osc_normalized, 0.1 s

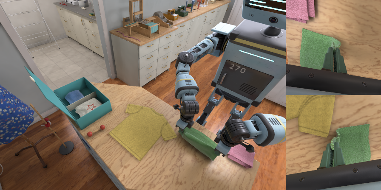R 569 -103 72, -1 0 -100, -100 -1 1, 6. L 571 108 104, 0 0 -100, 100 0 0, 5. Base. Camera 1064 49 818, -51 -50 -70, -70 72 0

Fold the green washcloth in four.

[0.028, -0.005, -0.017, 0.000, 0.000, 0.000, 0.91, 0.020, -0.005, -0.020, 0.000, 0.000, 0.000, 0.91, 0.000, 0.000, 0.000]
